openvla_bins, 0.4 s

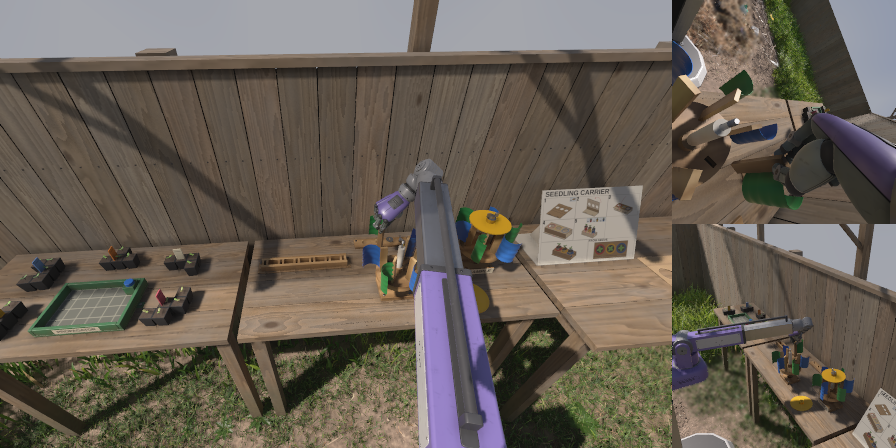R 156 12 979, -20 55 81, -80 39 -46, 4, tips 15 39 121, 23 59 122, 6 56 123, -8 29 64, -17 31 56. Base. Camera 875, 0 -78 -63

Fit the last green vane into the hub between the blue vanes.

149 143 124 129 121 120 0 128 128 128 128 128 128 128 128 128 128 128 128 128 128 128 128 128 128
